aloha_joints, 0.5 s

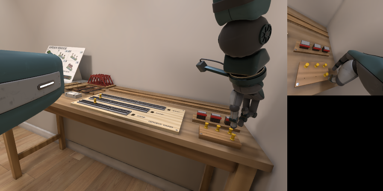R joints -24 38 112 -7 0, 570 240 73, 0 0 -100, 92 40 0, 8, tips 15 31 124, 15 63 125, 7 44 74. Torso joints 643. Base. Camera 280 -81 226, 6 96 -27, 100 -4 8
[-0.413, 0.668, 1.947, -0.117, 0.004, 0.08, 0.015, 0.031, 0.124, 0.015, 0.063, 0.125, 0.007, 0.044, 0.074, 0.643, 0.000, 0.000, 0.000]

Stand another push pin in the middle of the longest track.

[-0.400, 0.680, 1.940, -0.125, -0.003, 0.08, 0.015, 0.031, 0.124, 0.015, 0.063, 0.125, 0.007, 0.044, 0.075, 0.642, 0.000, 0.000, 0.000]
